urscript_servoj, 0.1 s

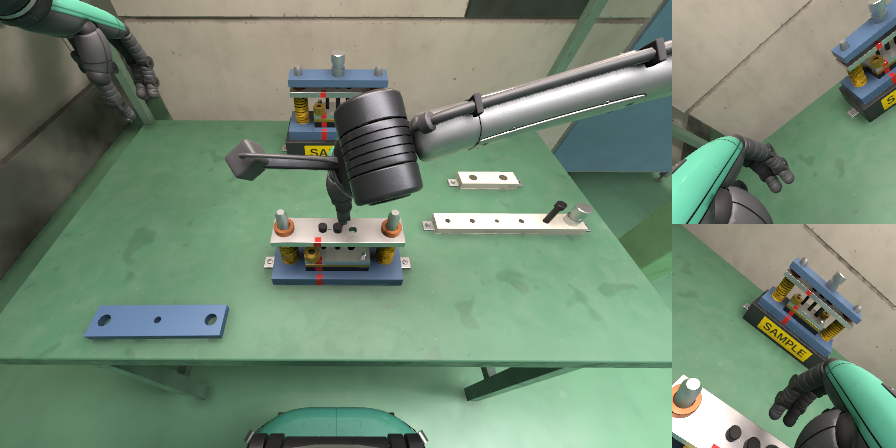R joints 119 31 -108 130 59 -79 104, 417 -8 154, 7 2 -100, 100 2 7, 22, tips 14 27 124, 25 62 125, 6 65 125, -10 42 57, -22 41 52. L joints 100 71 -72 112 -106 81 -139, 521 284 262, -1 0 -100, -100 0 1, 44, tips 15 -17 124, 24 -76 125, 6 -76 125, -10 -40 66, -21 -39 60. Torso joints 240. Base. Head 0 44. Camera 137 1 465, 62 0 -78, 0 -100 0
servoj([2.0813, 0.5397, -1.8765, 2.2698, 1.0326, -1.3853, 1.8159]) # right
rq_move(197) # right
set_thumb([0.014, 0.027, 0.124]) # right
set_index([0.025, 0.062, 0.125]) # right
set_middle([0.006, 0.065, 0.125]) # right
set_ring([-0.010, 0.042, 0.057]) # right
set_little([-0.022, 0.041, 0.052]) # right
servoj([1.7431, 1.2333, -1.2612, 1.9566, -1.8469, 1.4053, -2.4311]) # left
rq_move(138) # left
set_thumb([0.015, -0.017, 0.124]) # left
set_index([0.024, -0.076, 0.125]) # left
set_middle([0.006, -0.076, 0.125]) # left
set_ring([-0.010, -0.040, 0.066]) # left
set_little([-0.021, -0.039, 0.060]) # left
set_torso([0.240])
set_base([0.000, 0.000, 0.0000])
set_head([0.0012, 0.7713])

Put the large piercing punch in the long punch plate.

servoj([2.1229, 0.7219, -1.9217, 2.2586, 1.0492, -1.2216, 1.5502]) # right
rq_move(171) # right
set_thumb([0.015, 0.024, 0.124]) # right
set_index([0.024, 0.070, 0.125]) # right
set_middle([0.006, 0.070, 0.125]) # right
set_ring([-0.010, 0.041, 0.062]) # right
set_little([-0.021, 0.040, 0.057]) # right
servoj([1.7441, 1.2319, -1.2608, 1.9555, -1.8469, 1.4069, -2.4311]) # left
rq_move(139) # left
set_ring([-0.010, -0.040, 0.065]) # left
set_base([0.000, 0.000, -0.0004])
